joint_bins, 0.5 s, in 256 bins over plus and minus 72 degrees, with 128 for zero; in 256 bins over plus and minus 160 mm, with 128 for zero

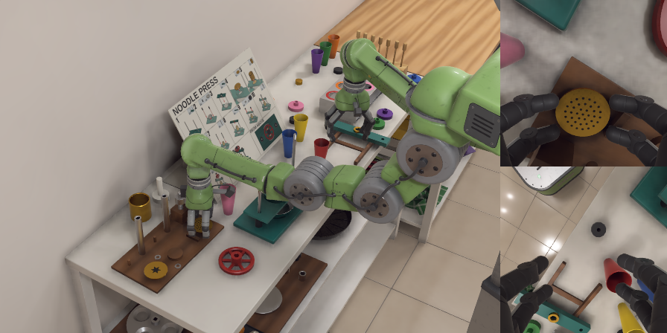R joints -15 2 72 40 61 -149 19, 540 -75 150, 0 1 -100, 56 83 1, 75, tips 18 -46 146, 18 45 147, -18 45 146, -18 -45 146. L joints 21 28 33 30 144 112 81, 595 396 18, 0 0 -100, -75 66 0, 48, tips 18 32 132, 18 -32 131, -18 -32 131, -18 32 131. Torso joints 711. Base. Camera -477 1083 1216, 62 -49 -62, -61 -79 1

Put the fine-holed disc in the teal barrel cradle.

128 128 128 128 128 128 128 152 128 128 128 128 128 128 128 128 128 128 128 128 128 128 127 128 128 127 128 56 128 119 127 128 137 128 128 137 127 128 119 128 128 128 128 128
